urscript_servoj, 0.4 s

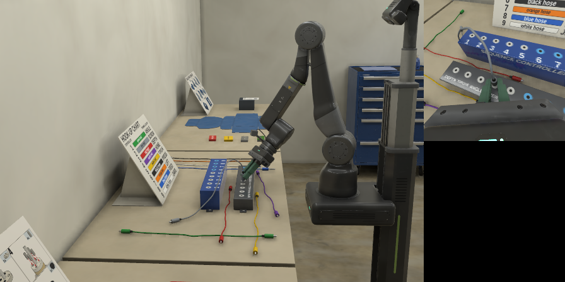R joints 14 23 125 102 27 -132, 417 24 879, 64 29 -71, 41 -91 0, 13. Torso joints 406. Base. Camera 376 1846 1487, 9 -96 -25, -100 -8 -2
servoj([0.2485, 0.3959, 2.1821, 1.7718, 0.4670, -2.3100])
rq_move(226)
set_torso([0.406])
set_base([0.000, 0.000, 0.0000])

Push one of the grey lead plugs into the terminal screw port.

servoj([0.2695, 0.4388, 2.1889, 1.8421, 0.4892, -2.4095])
rq_move(255)
set_base([0.000, 0.000, -0.0001])
